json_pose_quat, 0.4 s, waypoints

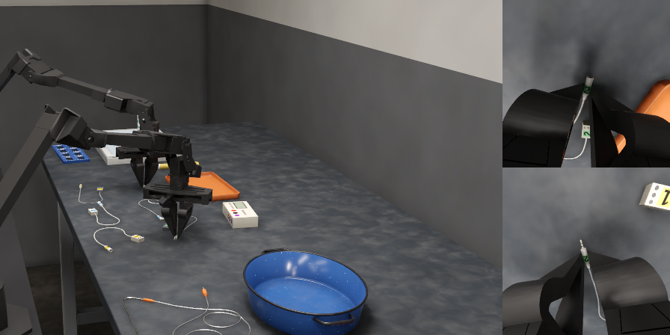R 511 -168 12, 0 2 -100, -84 55 1, 5. L 523 228 12, -3 2 -100, 99 13 -3, 7. Camera 66 -1883 649, 33 91 -26, 94 -33 2
{"right": {"position": [0.511, -0.168, 0.012], "rotation": [0.003, -0.476, 0.880, 0.008], "gripper": 0.005}, "left": {"position": [0.523, 0.228, 0.012], "rotation": [0.017, -0.660, -0.751, 0.004], "gripper": 0.007}}

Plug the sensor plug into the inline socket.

{"right": {"position": [0.509, -0.167, 0.012], "rotation": [-0.001, -0.472, 0.881, 0.013], "gripper": 0.001}, "left": {"position": [0.521, 0.235, 0.014], "rotation": [0.027, -0.668, -0.743, 0.009], "gripper": 0.003}}
